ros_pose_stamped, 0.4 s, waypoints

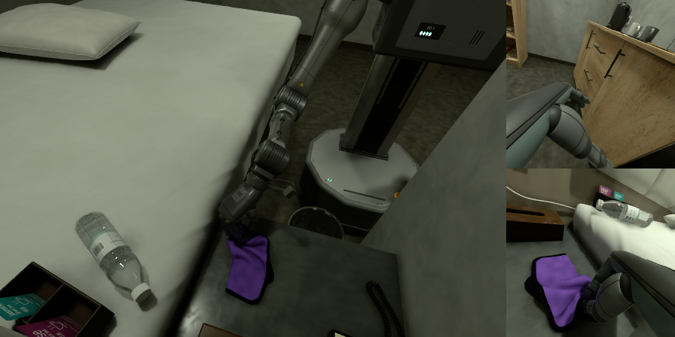R 724 -433 20, 24 15 -96, 68 -73 5, 3, tips 17 34 148, 21 55 148, 8 54 75, -12 51 66, -26 50 60. L 471 459 117, 81 -7 -59, -1 -100 10, 114, tips 18 13 147, 25 -124 148, 5 -124 149, -15 -125 145, -33 -123 122. Camera 1041 -340 670, -66 -15 -74, -27 96 5
right_pose: {position: {x: 0.7236, y: -0.4330, z: 0.0198}, orientation: {x: -0.919, y: -0.367, z: -0.139, w: 0.028}}
right_gripper: {position: 0.0026}
right_thumb: {thumb_x: 0.0170, thumb_y: 0.0342, thumb_z: 0.1477}
right_index: {index_x: 0.0208, index_y: 0.0555, index_z: 0.1477}
right_middle: {middle_x: 0.0080, middle_y: 0.0537, middle_z: 0.0746}
right_ring: {ring_x: -0.0119, ring_y: 0.0509, ring_z: 0.0661}
right_little: {little_x: -0.0262, little_y: 0.0495, little_z: 0.0603}
left_pose: {position: {x: 0.4713, y: 0.4594, z: 0.1167}, orientation: {x: 0.891, y: 0.016, z: 0.452, w: 0.046}}
left_gripper: {position: 0.1142}
left_thumb: {thumb_x: 0.0179, thumb_y: 0.0126, thumb_z: 0.1470}
left_index: {index_x: 0.0251, index_y: -0.1241, index_z: 0.1484}
left_middle: {middle_x: 0.0048, middle_y: -0.1245, middle_z: 0.1491}
left_ring: {ring_x: -0.0149, ring_y: -0.1253, ring_z: 0.1447}
left_little: {little_x: -0.0334, little_y: -0.1230, little_z: 0.1224}

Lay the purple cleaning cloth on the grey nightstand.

right_pose: {position: {x: 0.7145, y: -0.4231, z: 0.0178}, orientation: {x: -0.905, y: -0.389, z: -0.168, w: 0.047}}
right_gripper: {position: 0.0000}
right_thumb: {thumb_x: 0.0194, thumb_y: 0.0504, thumb_z: 0.1435}
right_index: {index_x: 0.0229, index_y: 0.0419, index_z: 0.1416}
right_middle: {middle_x: 0.0080, middle_y: 0.0529, middle_z: 0.0752}
right_ring: {ring_x: -0.0125, ring_y: 0.0508, ring_z: 0.0663}
right_little: {little_x: -0.0258, little_y: 0.0495, little_z: 0.0603}
left_pose: {position: {x: 0.4706, y: 0.4589, z: 0.1176}, orientation: {x: 0.891, y: 0.016, z: 0.452, w: 0.046}}
